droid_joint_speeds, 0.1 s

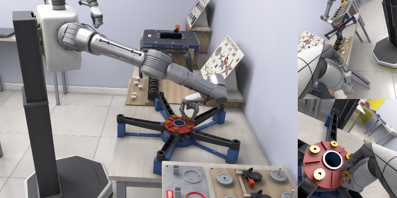R joints 62 64 -91 51 -47 88 40, 573 -445 876, 0 -2 -100, -62 78 -1, 17, tips 16 34 134, 25 66 135, 6 68 135, -11 47 60. L joints 78 119 -89 103 145 -77 -91, 365 579 1093, 0 0 -100, -17 99 0, 4, tips 17 -36 122, 19 -66 124, 7 -47 80, -11 -43 71. Torso joints 762. Base. Camera -117 -1516 1620, 36 81 -46, 92 -38 4

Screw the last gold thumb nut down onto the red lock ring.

[-0.46, 0.59, 0.33, 0.92, 0.51, -1.46, 1.68, 0.98, -0.010, 0.002, 0.001, 0.000, 0.000, 0.000, 0.000, 0.000, 0.000, 0.000, 0.000, 0.000, 0.00, -0.01, 0.00, -0.01, 0.00, 0.00, 0.00, 0.96, 0.000, 0.000, 0.000, 0.000, 0.000, 0.000, 0.000, 0.000, 0.000, 0.000, 0.000, 0.000, 0.000, 0.000, 0.000, 0.00]
